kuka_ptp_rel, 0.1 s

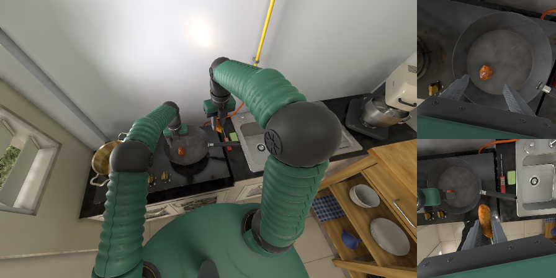R joints -3 14 -6 98 2 68 -2, 472 -218 1085, 1 0 -100, -4 -100 0, 23. L joints -23 58 4 62 -4 61 15, 574 -42 886, -1 1 -100, -22 -98 -1, 82. Torso joints 637. Base. Camera 100 -28 1611, 51 -20 -83, -37 -93 0

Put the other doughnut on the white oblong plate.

R: GRIP(21.9)
L: PTP_REL {A1 -0.03, A2 0.46, A3 -0.03, A4 -0.08, A5 -0.02, A6 -0.38, A7 0.02}
